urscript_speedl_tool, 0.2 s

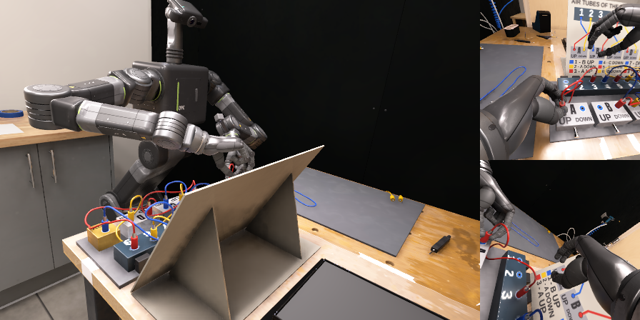R 25 276 733, 52 85 9, 76 -50 40, 26, tips 15 26 124, 24 67 125, 6 67 125, -10 41 66, -21 39 60. L 1 361 902, -30 75 -60, -87 4 48, 6, tips 17 -37 123, 23 -57 125, 7 -57 125, -10 -43 56, -22 -42 51. Base. Camera 1292, 3 32 95, 100 -8 0

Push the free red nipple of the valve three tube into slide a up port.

speedl(in_tool([0.002, 0.000, -0.002, 0.00, 0.00, 0.00]), a=5) # right
rq_move(186) # right
set_thumb([0.000, 0.000, 0.000]) # right
set_index([0.000, 0.000, 0.000]) # right
set_middle([0.000, 0.000, 0.000]) # right
set_ring([0.000, 0.000, 0.000]) # right
set_little([0.000, 0.000, 0.000]) # right
speedl(in_tool([0.006, 0.016, 0.008, 0.23, -0.30, 0.17]), a=5) # left
rq_move(255) # left
set_thumb([0.000, 0.000, 0.000]) # left
set_index([0.000, 0.000, 0.000]) # left
set_middle([0.000, 0.000, 0.000]) # left
set_ring([0.000, 0.000, 0.000]) # left
set_little([0.000, 0.000, 0.000]) # left
set_base([0.000, 0.000, 0.00])
